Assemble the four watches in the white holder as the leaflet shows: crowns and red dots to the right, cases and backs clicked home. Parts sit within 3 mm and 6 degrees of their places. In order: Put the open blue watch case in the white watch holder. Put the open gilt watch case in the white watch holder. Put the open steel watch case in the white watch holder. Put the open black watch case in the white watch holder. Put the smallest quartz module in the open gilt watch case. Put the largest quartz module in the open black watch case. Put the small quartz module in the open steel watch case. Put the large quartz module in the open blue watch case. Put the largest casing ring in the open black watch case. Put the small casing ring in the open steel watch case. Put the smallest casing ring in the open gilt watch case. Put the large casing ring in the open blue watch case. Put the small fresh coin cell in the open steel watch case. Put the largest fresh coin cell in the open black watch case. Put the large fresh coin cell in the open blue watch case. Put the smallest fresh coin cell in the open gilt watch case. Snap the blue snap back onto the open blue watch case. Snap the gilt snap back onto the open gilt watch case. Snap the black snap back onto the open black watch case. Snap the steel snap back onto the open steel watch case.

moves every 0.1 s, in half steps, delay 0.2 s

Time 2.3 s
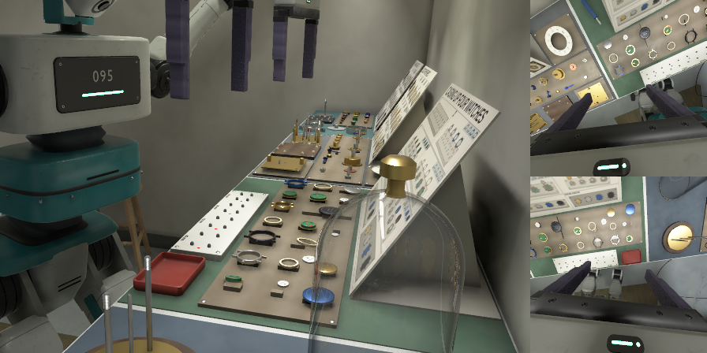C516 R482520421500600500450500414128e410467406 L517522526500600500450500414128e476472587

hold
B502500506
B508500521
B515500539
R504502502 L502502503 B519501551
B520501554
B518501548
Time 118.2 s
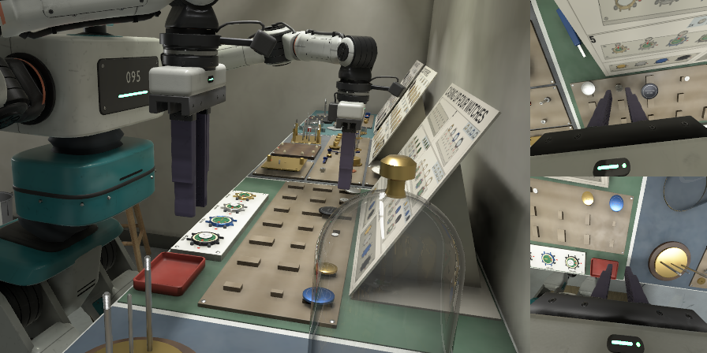C516 R479552393500600501477501403029e412501363 L545573495499600501477500403032e509505561

hold
R502500499
hold
L500504500
L500522500
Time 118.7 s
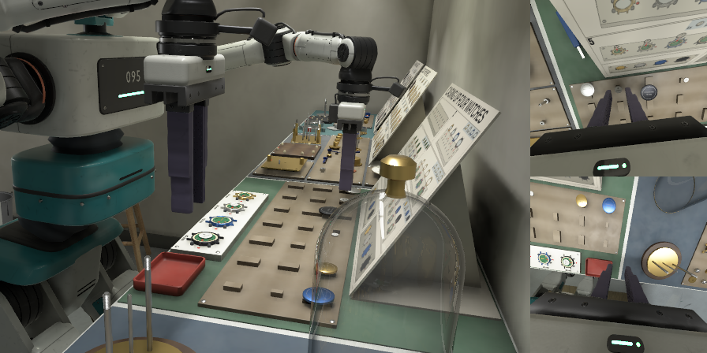C516 R479550389500600500477500403029e411501363 L545573494500600500477500403032e509505560

L498540501
L498536501
L500522500
hold
L500502500
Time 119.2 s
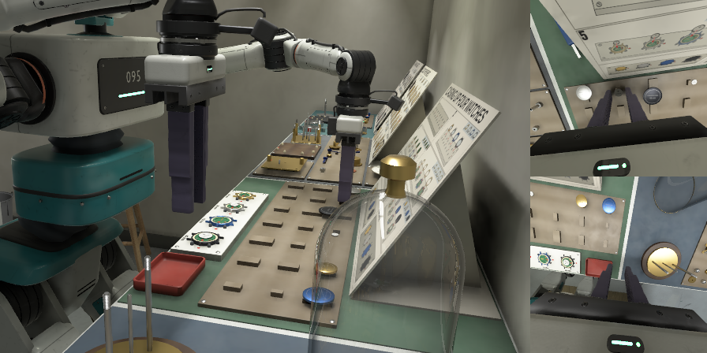C516 R479550389500600500477500403029e411501363 L545580495500600500477500403032e510508561

L500500500500502500477
hold
L500500500500500500500
hold
hold
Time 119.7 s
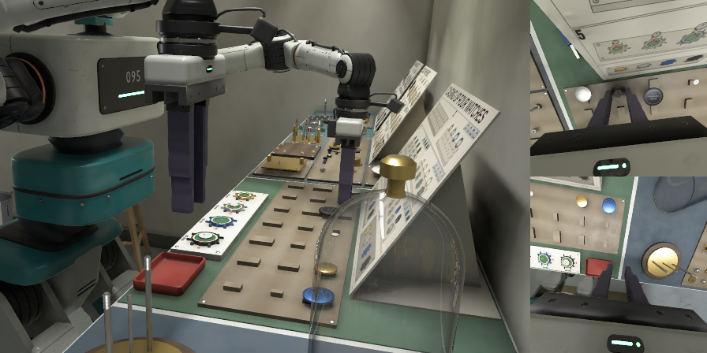C516 R479550389500600500477500403029e411501363 L545581495500600500476500403032e510509561

hold
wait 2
L500484500
L499472498
L481472487
L458482473
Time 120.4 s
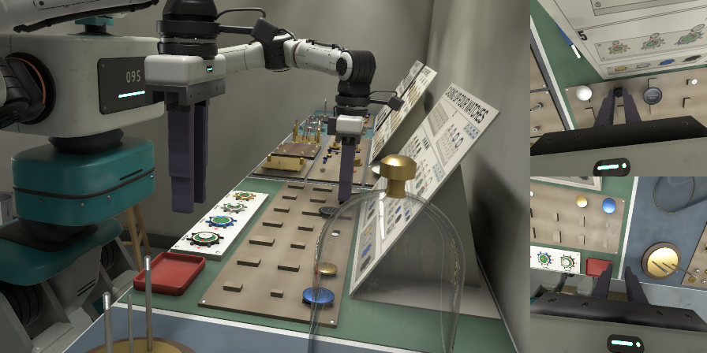C516 R479550389500600500477500403029e411501363 L545579495500600500477500403018e510508561

L439488463
L427492454e497480482
L422496450
L419498450
L419500450
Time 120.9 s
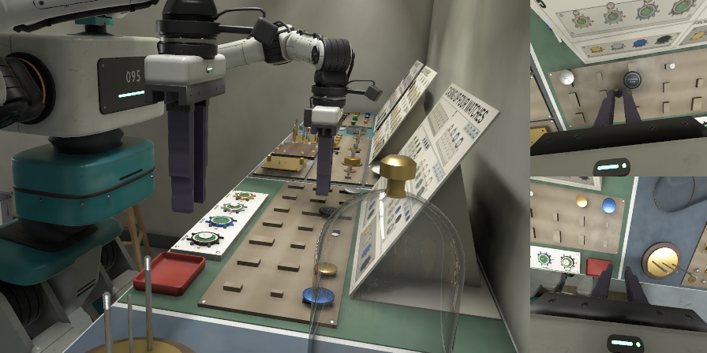C516 R479550389500600500477500403029e411501363 L530575485501600500477501403018e509504558

L419500450
L422500450
L422500450e493484453
L419500450
L422500450
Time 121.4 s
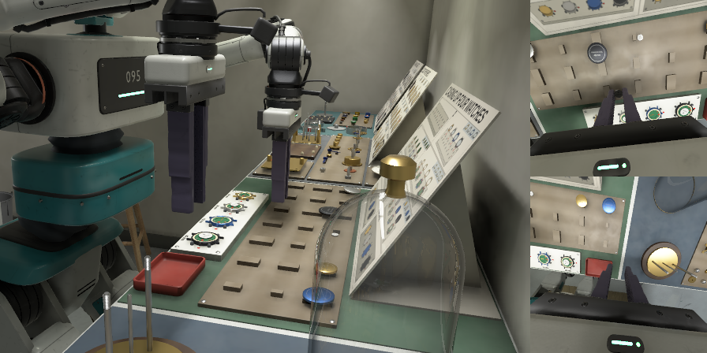C516 R479550389500600500477500403029e411501363 L508575472500600501477501403018e509502548

L426500453
L432500458
L446502467
L464506477
L482510489
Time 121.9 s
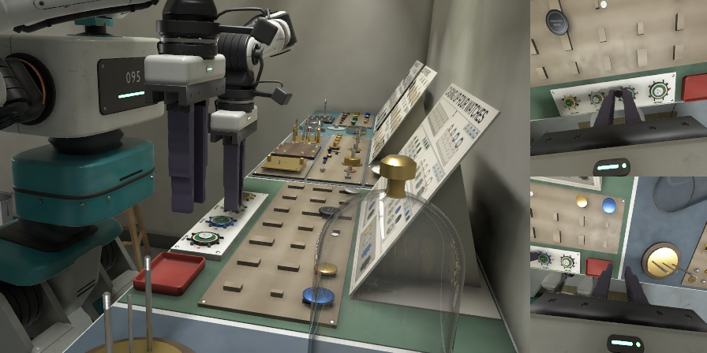C516 R479550389500600500477500403029e411501363 L487575460500600501477501403018e505498533

L495514496
L500510500
hold
hold
L500508500
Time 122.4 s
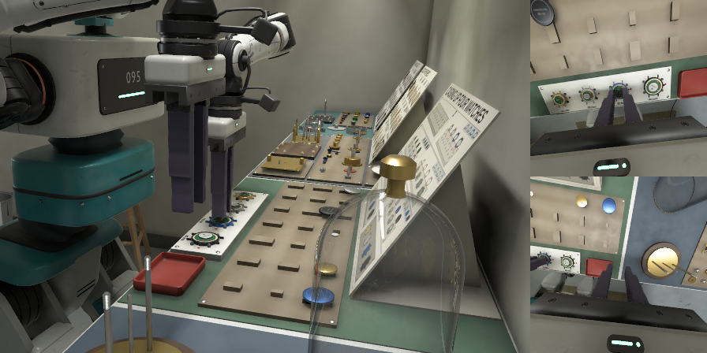C516 R479550389500600500477500403029e411501363 L484577457500600500477500403018e505499528

L500516500
L500514500
L500508500
hold
hold
L500502500500500500510
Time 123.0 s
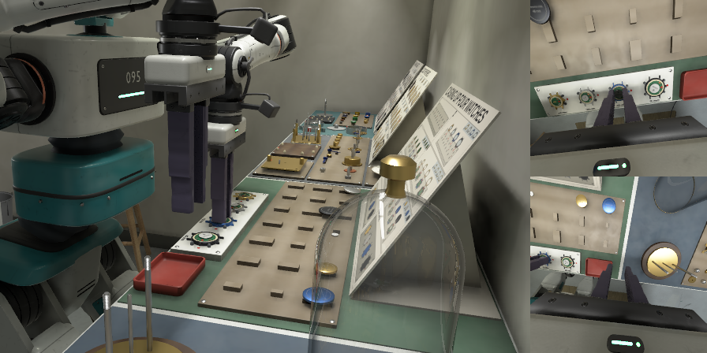C516 R479550389500600500477500403029e411501363 L484580457500600500477500403018e505501528

L501500502500500500508
hold
L500500500
hold
hold
hold
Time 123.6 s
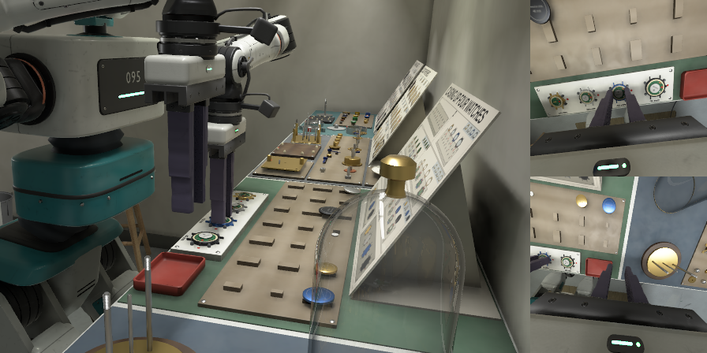C516 R479550389500600500477500403029e411501363 L484580457500600500477500403026e505501528

hold
L500486500e496486501
L503474500500498500500
L513476498500488500497
L526486496500478500500
L540492493500472500500
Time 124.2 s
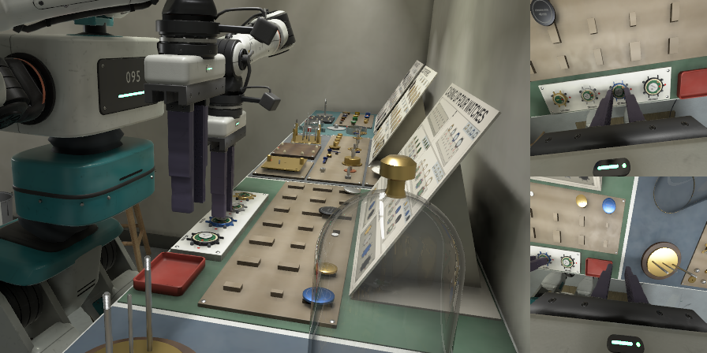C516 R479550389500600500477500403029e411501363 L484576457500600500478500402026e504498529

L547494493500468500500
L549498492500466500500
L549500492500466500500
L549500492499466498500
L550500491499466498500
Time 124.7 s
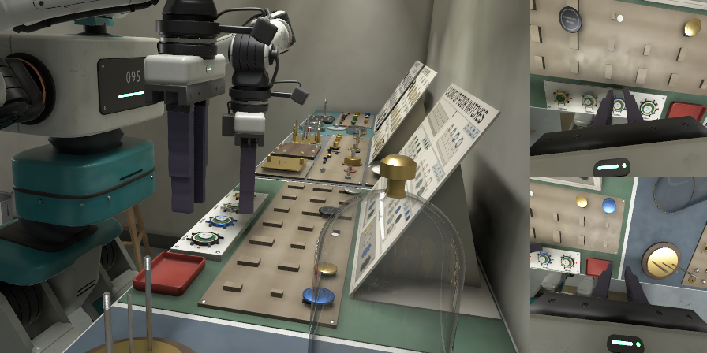C516 R479550389500600500477500403029e411501363 L496574455499600500508500400023e505499529

L551500492500468500500e497498492
L551500492500468500500
L550498491499466498500
L549502492500466497500
L549500492500466497500
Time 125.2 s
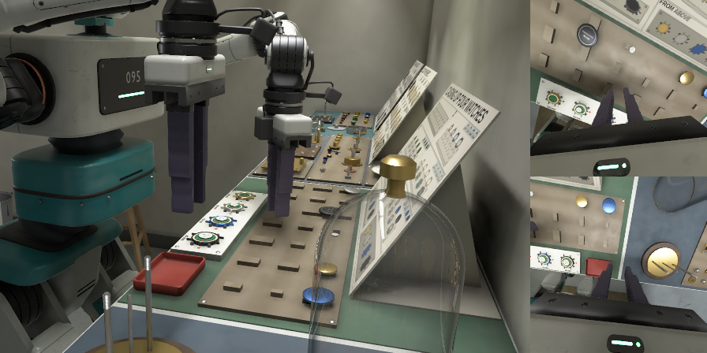C516 R479550389500600500477500403029e411501363 L510574453499600500539500408023e504499528

L549500492500466500500
L551500492500468500500
L551500492499468498500
L547500493499468498500
L541500492500470500500
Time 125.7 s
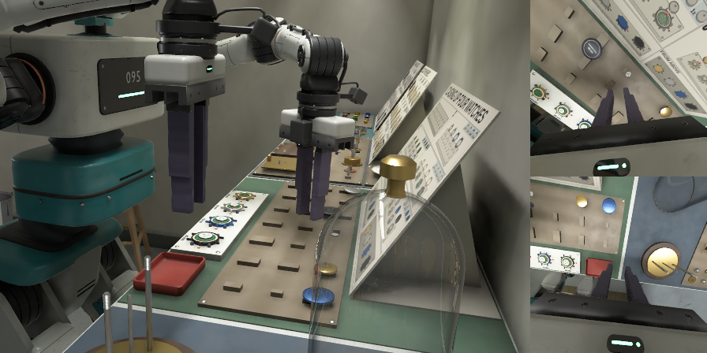C516 R479550389500600500477500403029e411501363 L524574450499600500567501425023e504502523

L534500493500472500500
L524500495500478497500
L512500499500488497500
L504500499
hold
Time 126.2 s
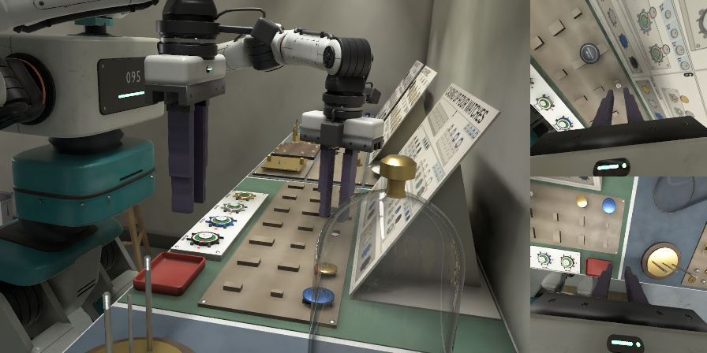C516 R479550389500600500477500403029e411501363 L533574449500600500583501444023e502505517

hold
L500526500e502506503
L500548500e505516504
L500544500e504516502
L500526500
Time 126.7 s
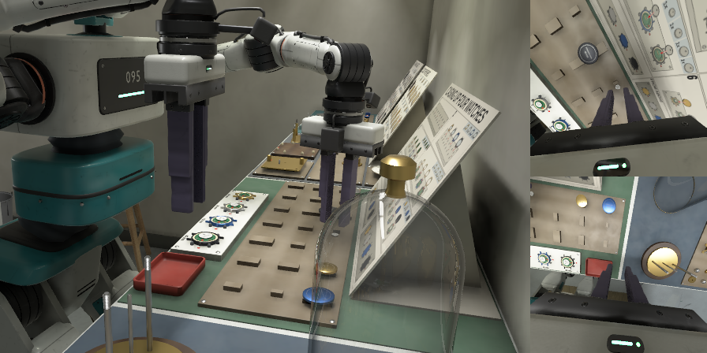C516 R479550389500600500477500403029e411501363 L533578449500600500583500445023e502506517

hold
hold
L500502500
L500502500500500500477
hold
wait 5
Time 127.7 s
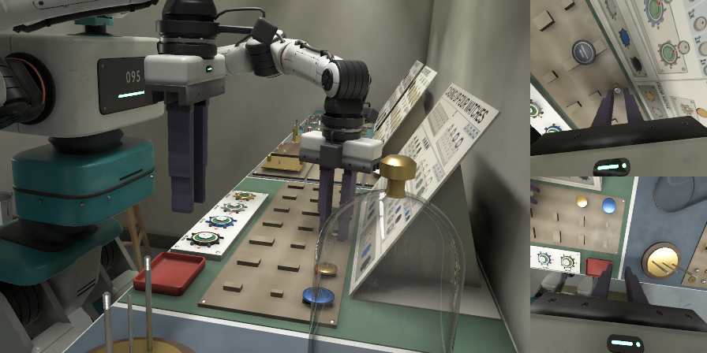C516 R479550389500600500477500403029e411501363 L533583449500600500583500445023e503509517

hold
hold
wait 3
L500478500
L498458504500502500500
L486462515500512500500
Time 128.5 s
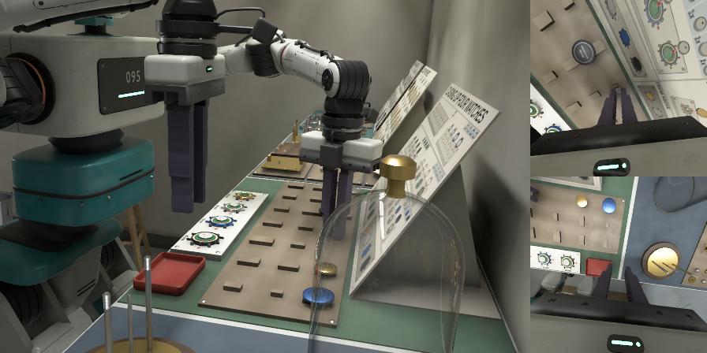C516 R479550389500600500477500403029e411501363 L533583449500600500583500445011e503509517

L471478531500524500500
L457486546500530500500
L448490558501534502500e513470572
L443496561501538502500e509474570
L443500561500538503500e508484569
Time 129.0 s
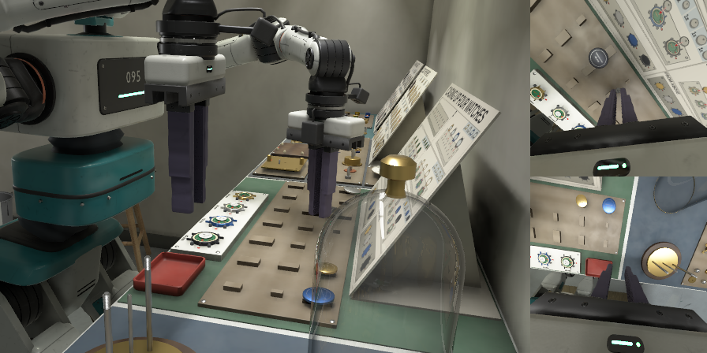C516 R479550389500600500477500403029e411501363 L526575457501600500572499430011e505502527

L443500561502536503500
L445500560502536503500
L445500560501536502500
L443500561501536502500
L443500561501538502500
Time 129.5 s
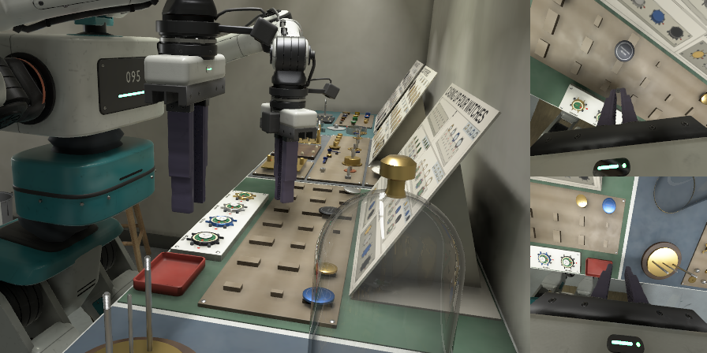C516 R479550389500600500477500403029e411501363 L511575474501600500543499409011e507497547

L445500560501538502500e492494553
L447500556501536502500
L452500552502534503500
L463502541502530503500
L474506529501524502500
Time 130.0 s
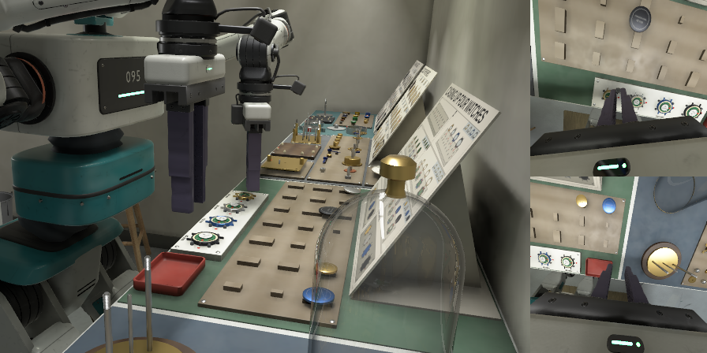C516 R479550389500600500477500403029e411501363 L496575490501600499509499400011e506496563

L485510513
L495514504500504500500
hold
hold
hold
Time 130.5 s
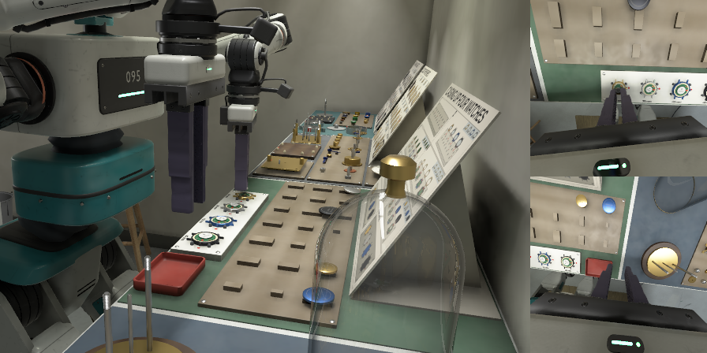C516 R479550389500600500477500403029e411501363 L491577495500600500494500400011e505498569

L500510500
L500518500
L500516500
L500508500
hold
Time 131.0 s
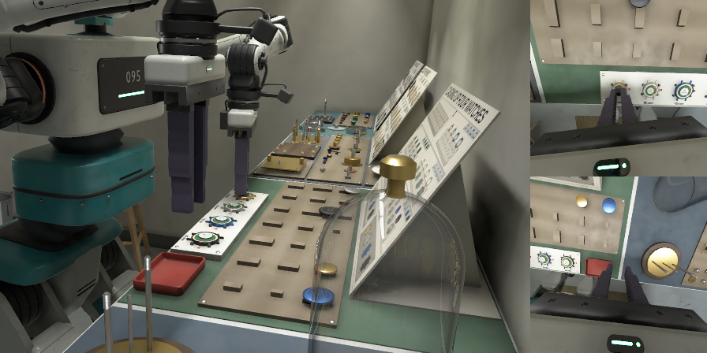C516 R479550389500600500477500403029e411501363 L491579495500600500494500400011e506499568

hold
L500502500500500500510
L500500500500500500508
hold
hold
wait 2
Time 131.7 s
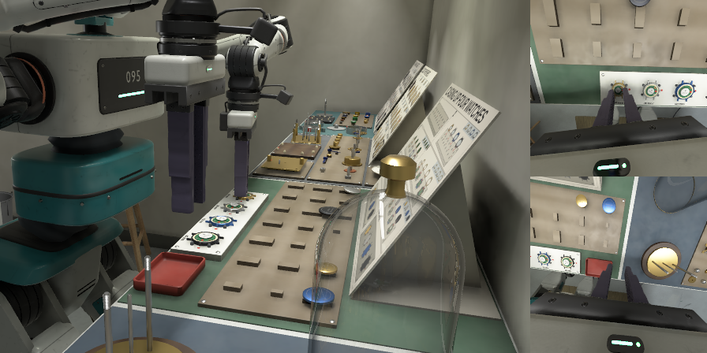C516 R479550389500600500477500403029e411501363 L491580495500600500494500400019e506500568

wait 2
R520512503500500500525 L500486500
R541524505 L502470503
R559534506 L511452519500502500500
R572540507 L522438541501506502500e475480548
R577542508 L532444561501508502500
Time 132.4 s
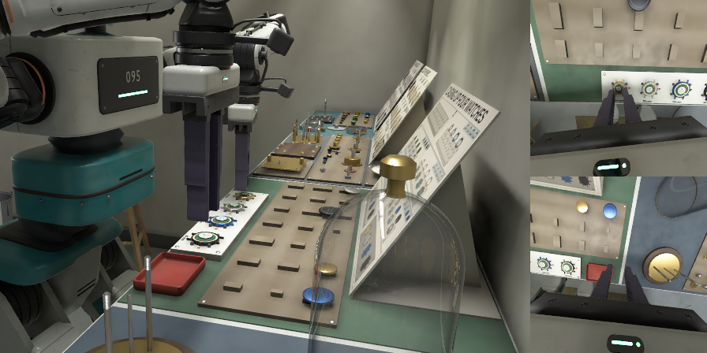C516 R485554389500600500477500403029e414501363 L491575496500600500494500400019e505498569

R576542509 L540458572500508500500
R576542509e564504530 L544472577502508499500
R576542506 L542480578502508499500
R574540506 L542472578502508499500
R567538508 L542460575503508500500
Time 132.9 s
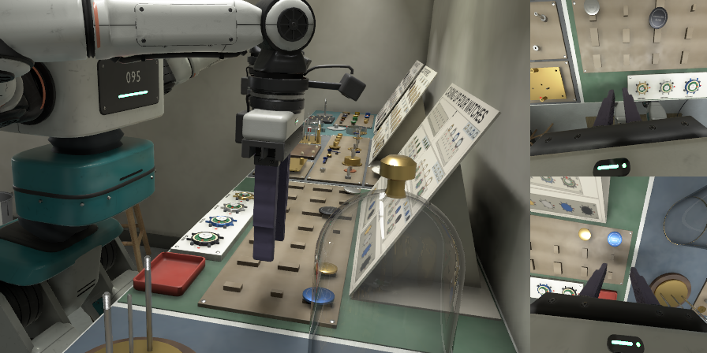C516 R506565391499600500477500403054e432502370 L501563514500600499486499401019e497498587

R554530506 L540456572503508500500e468506541
R537520503 L535458566502508499500e470504534
R518510501 L528466552502506499500e479504522
L521478536502506499500e488504514
L511490519
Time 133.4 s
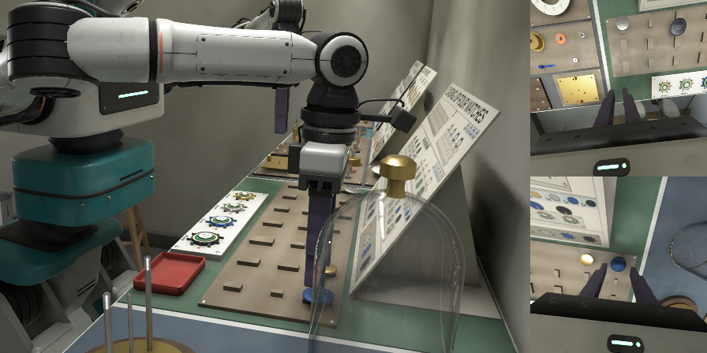C516 R520573392500600500477500403054e446506378 L512552534500600499479499402019e488503602

hold
L500500500
hold
R500502500
R500520500
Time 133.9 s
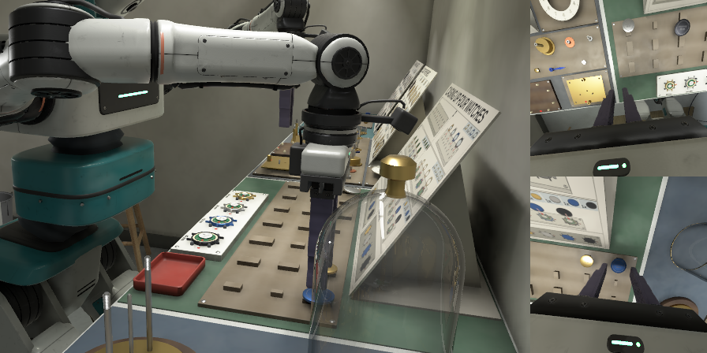C516 R520574392500600500477500403054e446506378 L514550537500600500477500403019e486503604

R500536500
R500534500
R500522500
R500510500
R500504500
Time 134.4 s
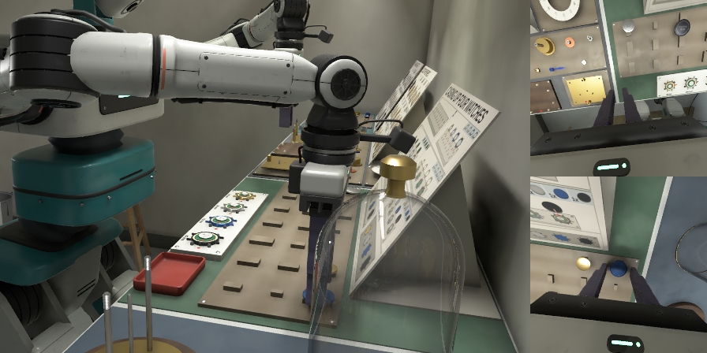C516 R520580392500600500477500403054e447508378 L514550537500600500477500403019e486503604

hold
R500500500500500500476
hold
hold
hold
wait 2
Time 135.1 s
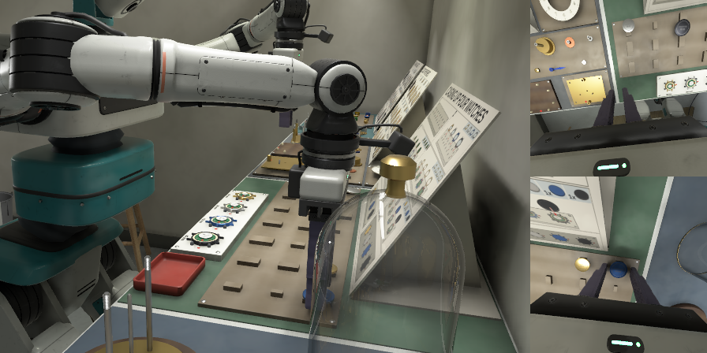C516 R520581392500600500477500403046e447509378 L514550537500600500477500403019e486503604

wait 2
R500486500
R498472504
R488474521
R475482543
R463488564
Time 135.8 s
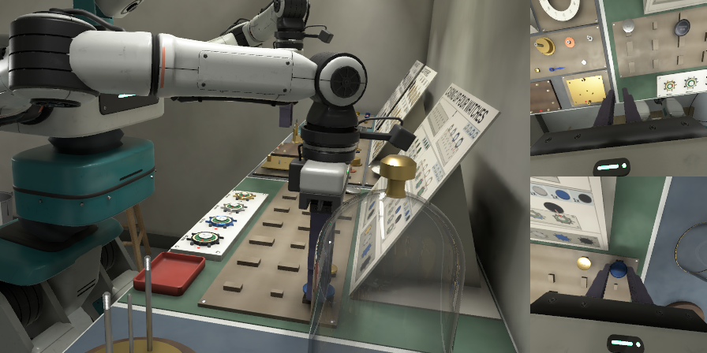C516 R520578393500600500477500403040e446508378 L514550537500600500477500403019e486503604

R455492577e488480497
R451496582e493480500
R450500584e497486502
R450500584e502488506
R450500584e508490511
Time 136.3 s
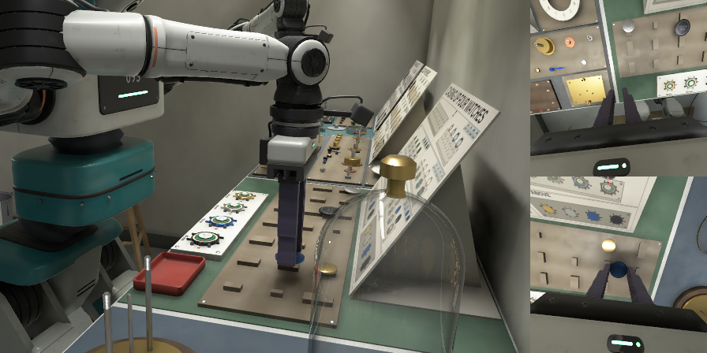C516 R510575411501600499477499403040e443503377 L514550537500600500477500403019e486503604

R451500582e512486516
R451500582
R452498584
R451500582501500502500
R453500579
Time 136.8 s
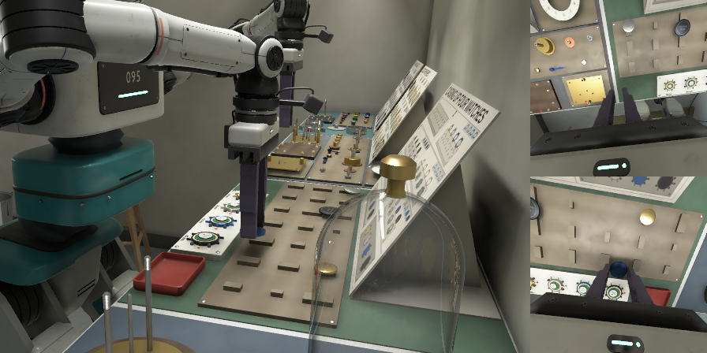C516 R497575434501600499477499403040e445499380 L514550537500600500477500403019e486503604

R459500572
R467502556e518486529
R477504539
R488508521
R496512505
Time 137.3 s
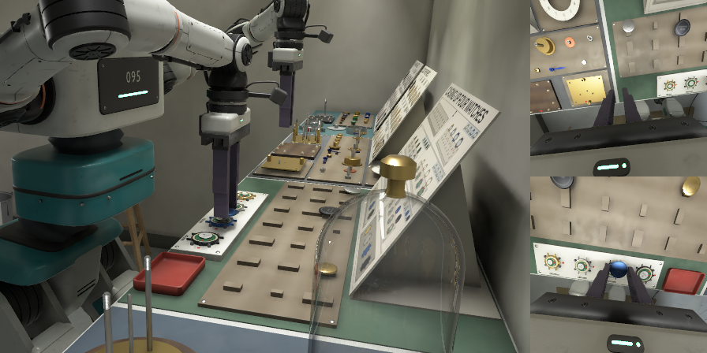C516 R485575454500600499477499403040e452495388 L514550537500600500477500403019e486503604

hold
hold
R500500500
hold
R500502500
R500508500
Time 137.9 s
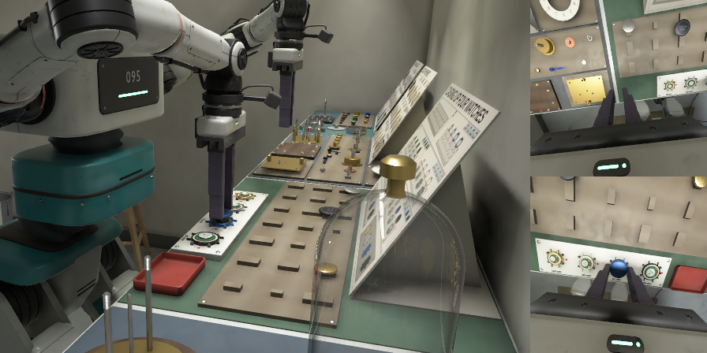C516 R484577457500600500477500403040e453496390 L514550537500600500477500403019e486503604

R501512502
R501514502
R500514500
R500512500
R500514500
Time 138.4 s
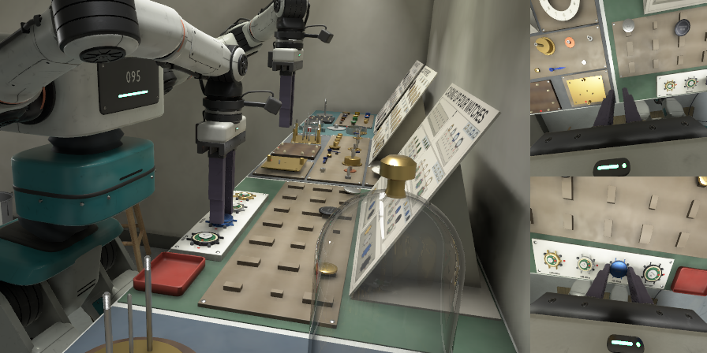C516 R484579457500600500477500403040e454497390 L514550537500600500477500403019e486503604

hold
hold
R500504500
R500496500
hold
hold
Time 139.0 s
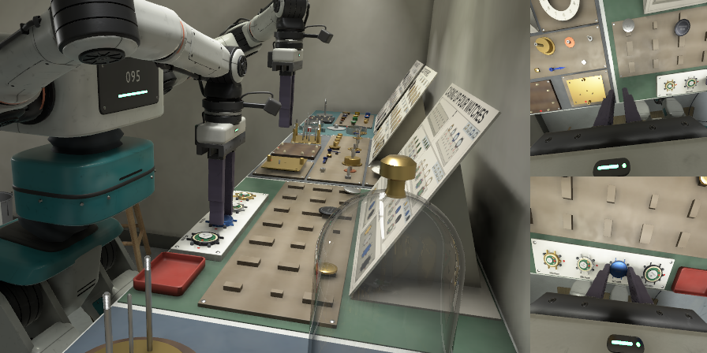C516 R484579457500600500477500403040e454497390 L514550537500600500477500403019e486503604

hold
hold
R500498500500500500510
hold
hold
R500500500
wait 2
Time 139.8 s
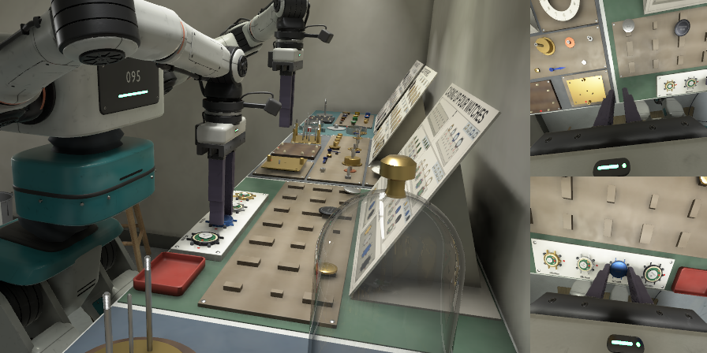C516 R484579457500600500477500403050e454497389 L514550537501600500477500403019e486503604

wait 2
R500486500
R503474498500500500495
R517476483
R533484464
R550488449e487504482
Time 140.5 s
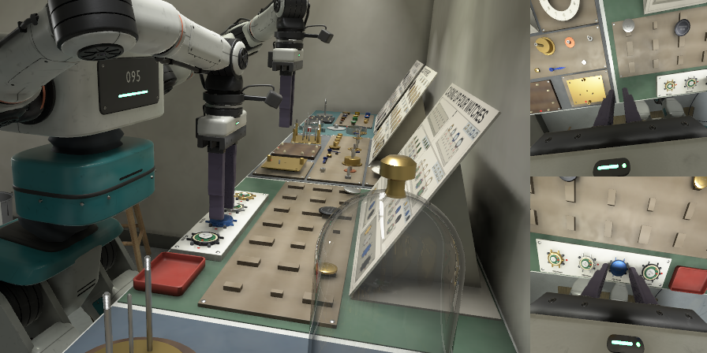C516 R484576456500600500477500403050e453496389 L514550537500600500477500403019e486503604

R561492438e488506484
R565496433e491510484
R565500433
R565500433
R565500433
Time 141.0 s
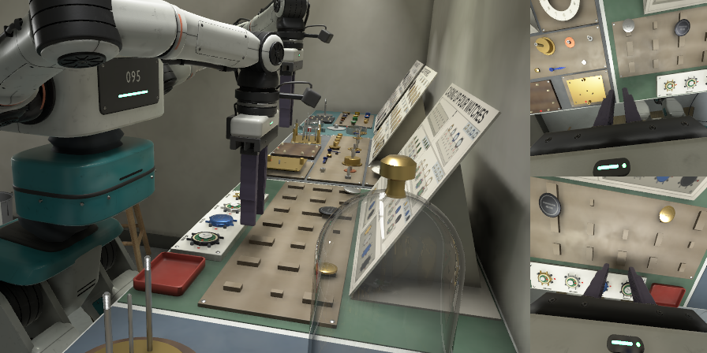C516 R499573440499600500477500403045e450498385 L514550537501600500477500403019e486503604

R565500433
R565500436
R561502438
R558500443
R544500455
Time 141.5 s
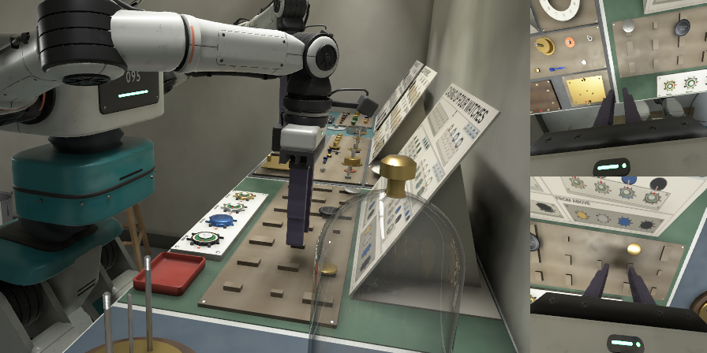C516 R517573422499600501477500403045e452503384 L514550537501600500477500403019e486503604

R529500469
R517500485
hold
hold
hold
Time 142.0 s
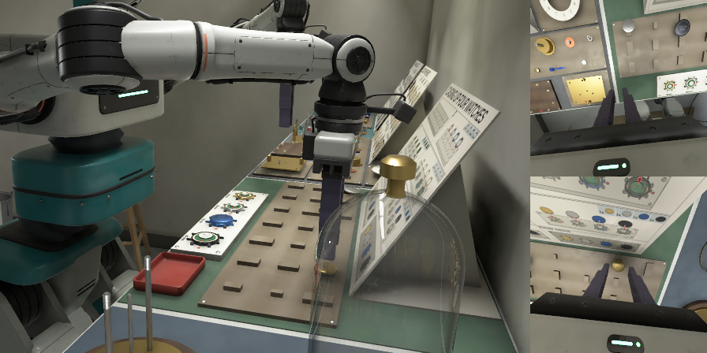C516 R526574413499600500477500403045e455506387 L514550537501600500477500403019e486503604

R500520500e499502498
R500538500e500510497
R500536500
R500522500
R498510501
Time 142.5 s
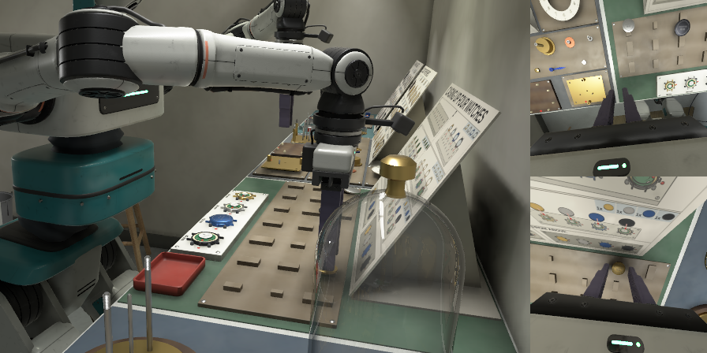C516 R526579413500600500477500403045e455507387 L514550537500600500477500403019e486503604

R500504500
hold
R500500500500500500477
hold
hold
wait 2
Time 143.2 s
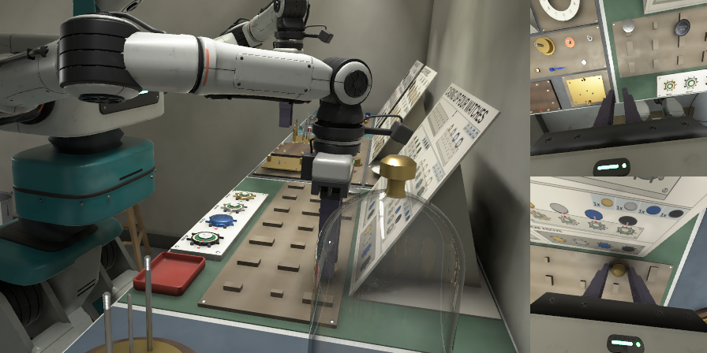C516 R526581413500600500477500403045e456508387 L514550537500600500477500403019e486503604

hold
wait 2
R500486500
R498472504
R490474524
R481484549
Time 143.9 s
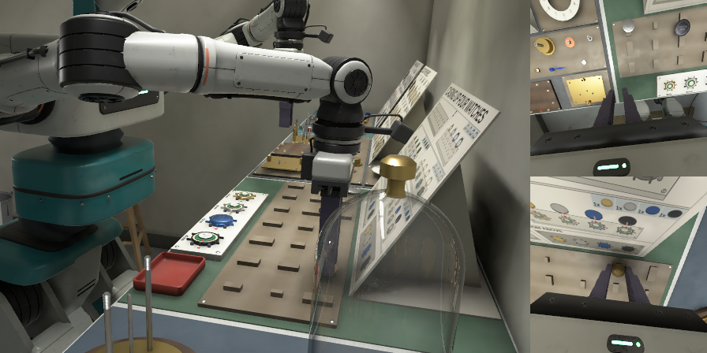C516 R526580413500600500477500403032e455507387 L514550537500600500477500403019e486503604

R470488571
R464492586
R461496593
R461498593e512482526
R461500593e512478531
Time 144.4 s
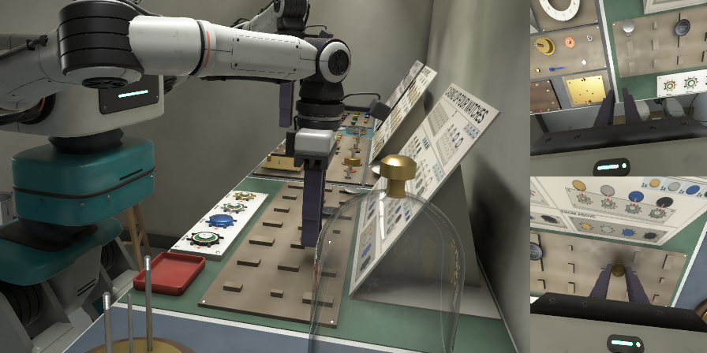C516 R520575428500600499477500403032e456504389 L514550537500600500477500403019e486503604

R459500594e517486534
R461500593e520490537
R461500593
R462500594
R462500594
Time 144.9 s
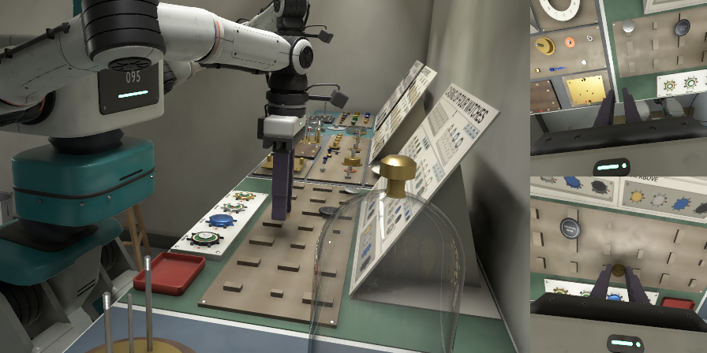C516 R509575454500600499477499403032e460499398 L514550537501600500477500403019e486503604

R461500593
R463498591
R465500587
R466500579e511490559
R473502562
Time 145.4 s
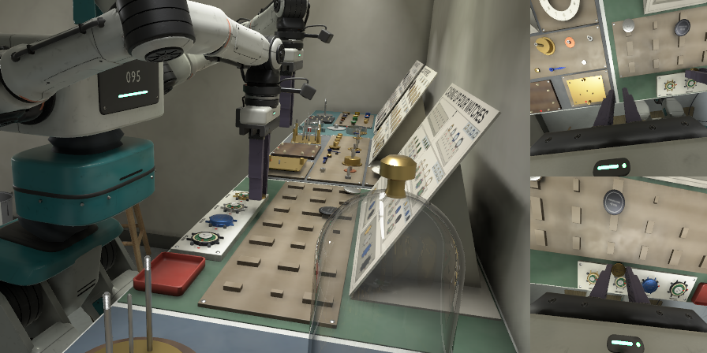C516 R499575480500600499477499403032e466497413 L514550537500600500477500403019e486503604

R482504543
R492508523
R498512507
R500508500
hold
